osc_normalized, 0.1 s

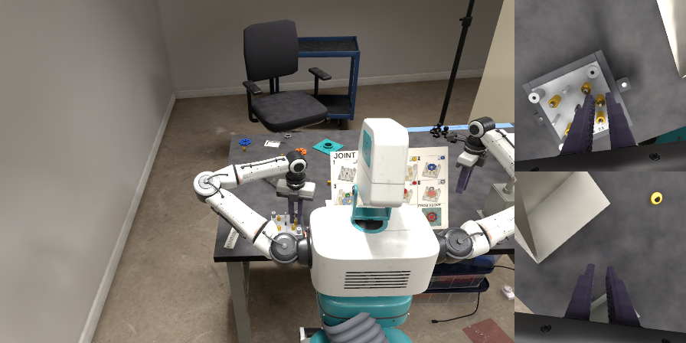R 400 -431 103, 0 0 -100, 69 -72 0, 18. L 308 192 50, 0 0 -100, -25 -97 0, 18. Base. Camera -707 252 990, 82 6 -57, 3 -100 -6

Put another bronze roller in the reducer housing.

[0.000, 0.000, 0.000, 0.000, 0.000, 0.000, 0.72, 0.025, -0.003, 0.047, 0.000, 0.000, 0.000, 0.72, 0.000, 0.000, 0.000]
